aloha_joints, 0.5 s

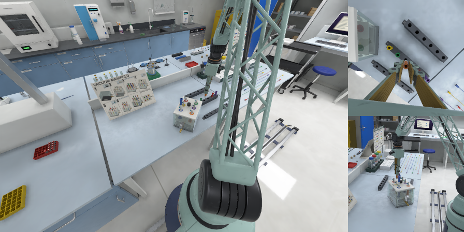R joints 42 36 105 0 38 104, 589 -505 146, 1 -1 -100, 56 -83 1, 18. Torso joints 159. Base. Head -33 48. Camera 47 167 727, 57 -36 -74, -54 -84 0
[0.735, 0.634, 1.834, -0.002, 0.664, 1.817, 0.10, 0.159, 0.000, 0.000, 0.000, -0.568, 0.835]

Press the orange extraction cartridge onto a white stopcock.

[0.721, 0.497, 1.822, -0.002, 0.824, 1.831, 0.00, 0.159, 0.000, 0.000, 0.000, -0.567, 0.835]
